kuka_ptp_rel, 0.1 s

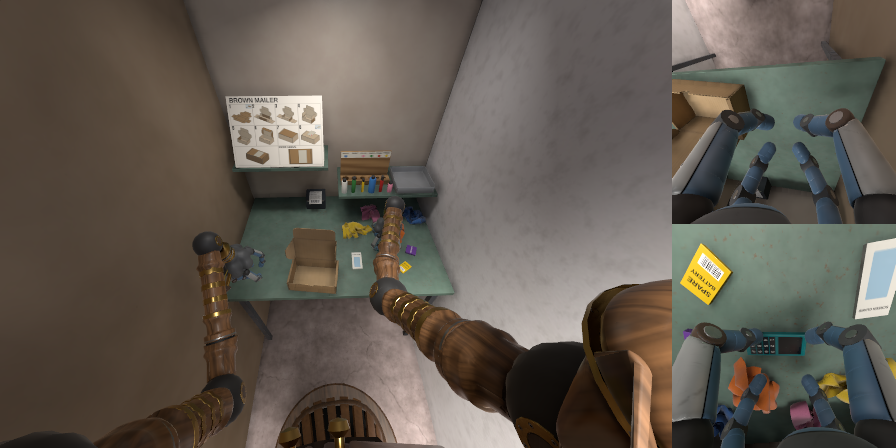R joints -13 36 42 65 -22 -86 -52, 783 -360 57, 10 -3 -99, 87 48 7, 88, tips 0 -54 179, 53 0 179, 0 54 178, -53 0 179. L joints 7 11 3 105 15 -105 -61, 651 258 147, 21 -23 -95, -51 80 -31, 44, tips 0 32 179, 32 0 179, 0 -31 179, -32 0 179. Torso joints 530. Base. Head -8 47. Camera 116 -11 973, 67 -10 -74, -14 -99 0

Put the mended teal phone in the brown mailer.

R: PTP_REL {A1 1.90, A2 1.75, A3 -0.30, A4 -4.85, A5 -0.95, A6 0.81, A7 0.53}
R: GRIP(80.5)
R: SET_thumb({thumb_x 0.0, thumb_y 2.0, thumb_z 0.0})
R: SET_index({index_x -2.6, index_y 0.0, index_z 0.0})
R: SET_middle({middle_x 0.0, middle_y -2.0, middle_z 0.0})
R: SET_ring({ring_x 2.5, ring_y 0.0, ring_z 0.0})
L: PTP_REL {A1 -0.01, A2 0.03, A3 -0.01, A4 -0.06, A5 -0.01, A6 0.02, A7 0.01}
L: GRIP(44.2)
